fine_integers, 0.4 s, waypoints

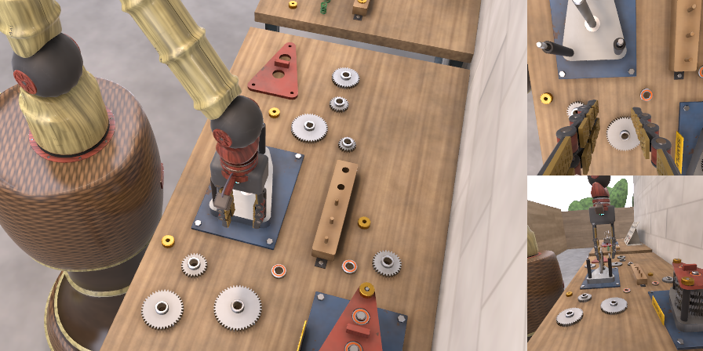R 387 -251 1011, 1 1 -100, 94 -34 0, 44. Camera 385 -898 2018, 4 59 -80, 100 -6 0
38713,-25106,101139,-25637,-18013,-211,4427

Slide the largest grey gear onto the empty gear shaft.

37047,-35047,94252,-25724,-18059,-72,4426
